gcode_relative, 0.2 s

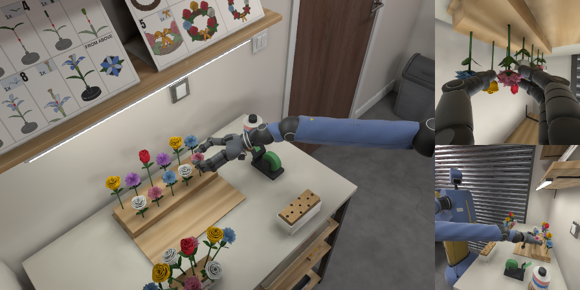R 1032 30 149, 42 83 -37, -88 47 5, 43, tips 0 -34 176, 15 30 178, -15 32 178. Base. Camera 176 380 1156, 62 -31 -72, -50 -86 -6

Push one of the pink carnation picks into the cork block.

G91 G1 X-3.7 Y-5.2 Z16.0 A0.0 B0.0 C0.0 S27.2
